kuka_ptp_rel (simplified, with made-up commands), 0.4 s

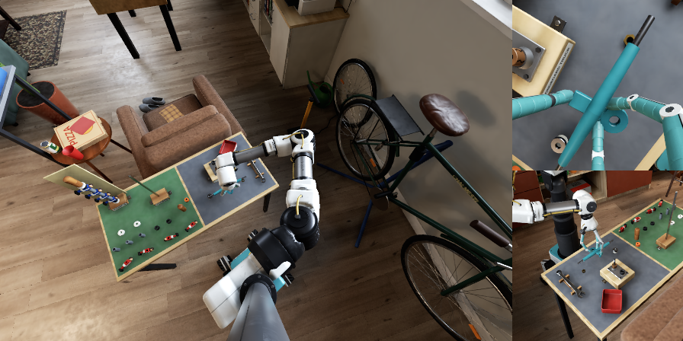R joints 66 51 -89 114 -124 76 75, 447 -167 69, 22 -3 -98, -97 13 -22, 37, tips 0 -41 199, 16 9 198, -14 9 199. Torso joints 404. Camera 36 -47 1166, 33 -26 -91, -63 -78 0

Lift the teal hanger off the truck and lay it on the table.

PTP_REL {A1 -1.88, A2 -0.35, A3 -1.33, A4 0.12, A5 -3.62, A6 -1.56, A7 2.08}
GRIP(22.7)
